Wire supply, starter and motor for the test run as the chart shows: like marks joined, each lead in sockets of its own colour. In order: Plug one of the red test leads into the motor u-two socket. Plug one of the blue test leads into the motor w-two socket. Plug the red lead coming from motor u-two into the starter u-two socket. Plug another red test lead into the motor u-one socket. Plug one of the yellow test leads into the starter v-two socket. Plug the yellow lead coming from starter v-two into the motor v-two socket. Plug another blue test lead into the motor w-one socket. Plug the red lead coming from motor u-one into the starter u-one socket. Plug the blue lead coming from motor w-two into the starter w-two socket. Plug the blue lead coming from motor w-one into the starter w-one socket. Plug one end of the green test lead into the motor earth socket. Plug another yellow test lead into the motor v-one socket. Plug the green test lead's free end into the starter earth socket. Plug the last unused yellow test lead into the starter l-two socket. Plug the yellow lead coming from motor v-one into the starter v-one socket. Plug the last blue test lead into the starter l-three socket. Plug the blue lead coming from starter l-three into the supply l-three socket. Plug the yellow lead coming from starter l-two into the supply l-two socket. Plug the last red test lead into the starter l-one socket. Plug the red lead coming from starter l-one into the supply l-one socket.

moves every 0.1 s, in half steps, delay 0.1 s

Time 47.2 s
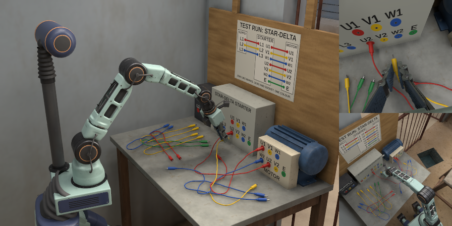C523 R563719691542587525551500414013e462622638

R518510539501504499500
R512506517
hold
hold
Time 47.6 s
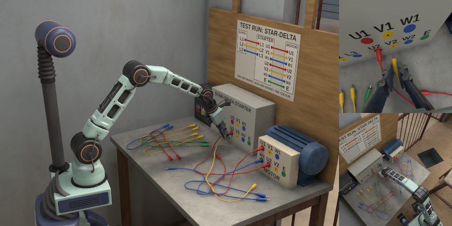C523 R565721697543587525550501413013e464625642

R500500500
R501500501
R517500503499500501500
R530502504497498503500
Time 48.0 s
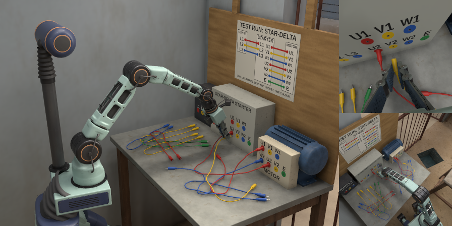C523 R567721697543587525550500413013e465626643

R527504507
R518500507
R514498508
R514500508
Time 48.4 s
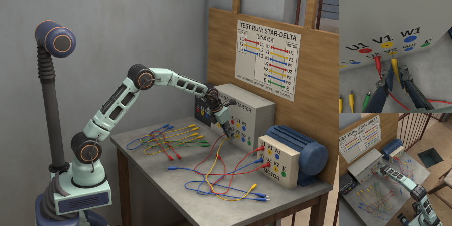C523 R571721698541588524550500414013e469629644

R517500511501500499500
R519496512
R521496512503500494500
R523496514
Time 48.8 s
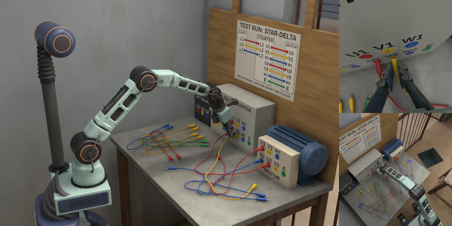C523 R573721699541588524550500414013e471631645

hold
hold
R503496503503500497500
R496498499501500499500
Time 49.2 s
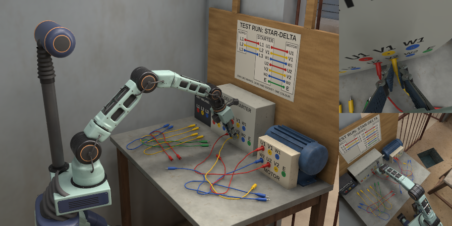C523 R574721700541588524550500414013e472632645

R494498497
R494498497
hold
R494498497499500501500
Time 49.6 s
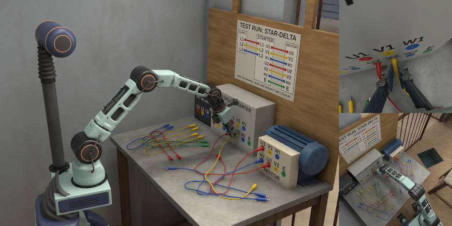C523 R574722700542587525550500414013e471631645

hold
hold
R496498499499500501517
R499496499
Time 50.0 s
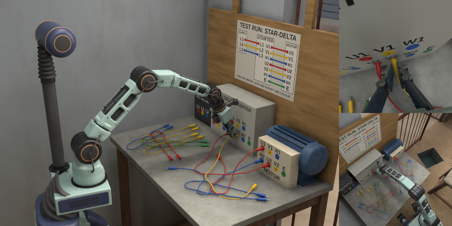C523 R574721700542588524550500414016e471632645

R494484494
R487470482500498500500
R477450461500496500500
R475442440501492501500
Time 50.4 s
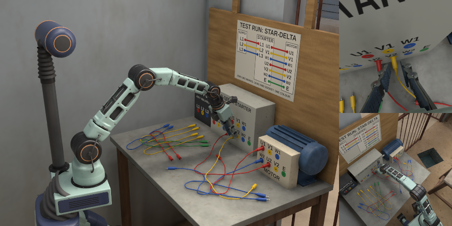C523 R571715696541588524551499414030e468627642

R479448421501488501500
R487456407500488500500
R494468400499488501500
R500476397499488501500
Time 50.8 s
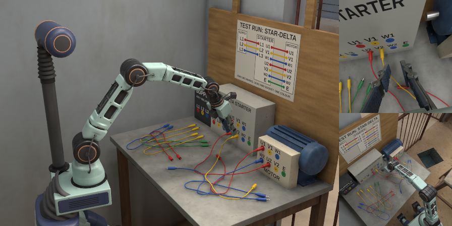C523 R568705677539588528558500419030e462619628

R504484395500488500500
R507490398501486501500
R513496395500486500500
R515502395500488500500
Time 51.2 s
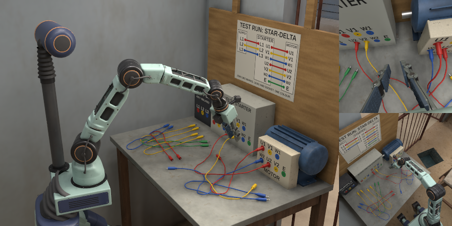C523 R569703657536588531565500424030e461617619

R516510398500488500500e515512459
R518516398500488500500
R521522401500488500500
R524528403500488500500
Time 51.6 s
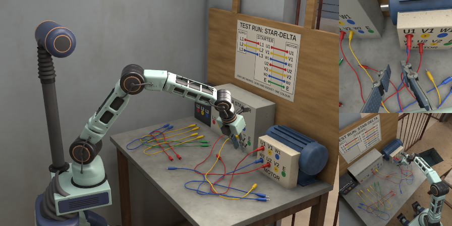C523 R573706632533588535573500432030e465621606

R528538408501486499500
R530546415501486499500
R530552429501486499500
R530556446501486499500
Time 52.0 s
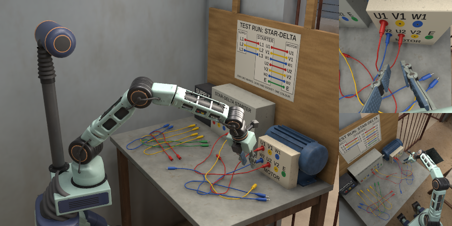C523 R579715613529587540580500440030e474632595

R525554463501488499500
R517542483499492499500
R507520496499496499500
R501506501
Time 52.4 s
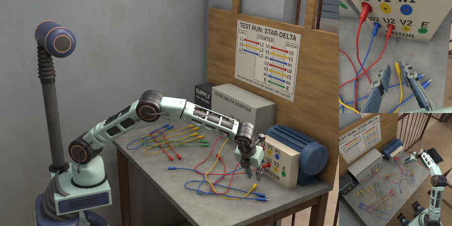C523 R583724608527587542584500446030e480640591

R500500500
hold
R500502500
R499518499493502504500
R497534497487504507500
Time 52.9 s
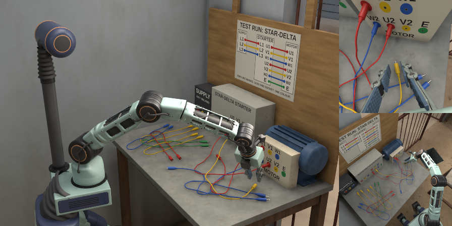C523 R583725608527587541584500446030e481640592

R499538499
R499534499
R499528499
R500522500500500500471
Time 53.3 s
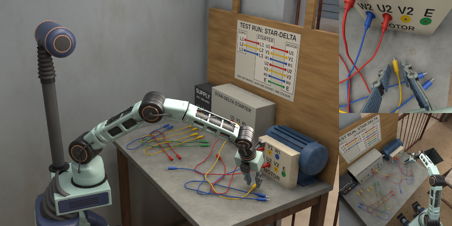C523 R582733608525590537583500445030e483642593

hold
hold
hold
R500500500
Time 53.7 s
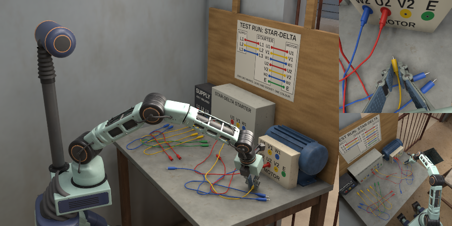C523 R582735608525590537583500445013e483643593

hold
R500498500
R501480501
R503458503500504500500
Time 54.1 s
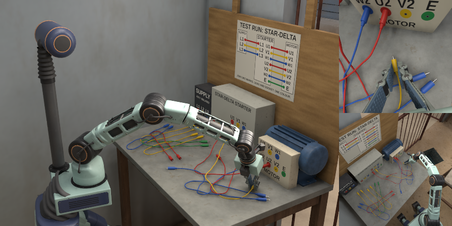C523 R582733608525590537583500445013e483642593

R510432510500516500500
R521424518503530500500
R533444526506546497500
R540478531506556494500
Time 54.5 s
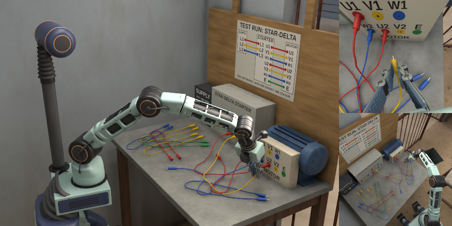C523 R586720611531589533573500432013e480637596

R537504528504546493500
R529514519501528496500
R516514510500514497500
hold
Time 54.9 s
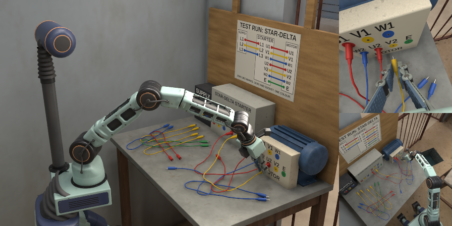C523 R593721616543587524550500413013e479634605

R500498500
hold
R503502500501500501500
R517502503501502501500
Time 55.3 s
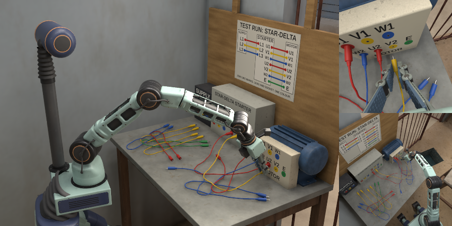C523 R593721616543587525549500413013e480634605

R533502507499504501500
R528504511
R519502510
R514498505
